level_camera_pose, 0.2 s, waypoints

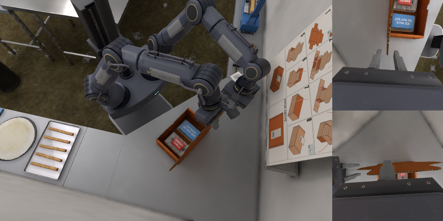R 163 649 230, 27 93 -26, -70 0 -71, 0. L 244 756 344, -25 94 -23, -71 -2 70, 30. Base. Camera 948, -2 91 41, 100 2 0
R541662307527593474430500429000 L561689336475594477429498570030 B500500500

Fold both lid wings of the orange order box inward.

R541662308527593474430501429000 L560691336475594477429498570030
